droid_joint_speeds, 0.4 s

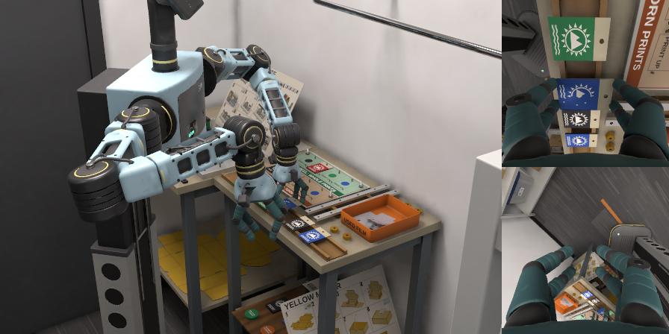R joints 92 88 -81 137 90 -91 -131, 364 -299 288, 17 0 -98, -98 0 -17, 30, tips 19 -23 131, 19 23 131, -19 23 131, -19 -23 131. L joints 53 76 -94 128 -124 65 105, 303 272 38, 0 0 -100, 71 70 0, 75, tips 19 45 131, 19 -46 131, -19 -46 131, -19 45 131. Torso joints 832. Base. Camera 636 -1456 1018, -22 87 -44, 97 24 -2

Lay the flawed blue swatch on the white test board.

[0.00, 0.00, 0.00, 0.00, 0.00, 0.00, 0.00, 0.73, 0.000, 0.000, 0.000, 0.000, 0.000, 0.000, 0.000, 0.000, 0.000, 0.000, 0.000, 0.000, 0.07, 0.27, 0.16, -0.55, 0.54, -0.18, -0.92, 0.47, 0.000, 0.000, 0.000, 0.000, 0.000, 0.000, 0.000, 0.000, 0.000, 0.000, 0.000, 0.000, 0.000, 0.000, 0.000, 0.000]
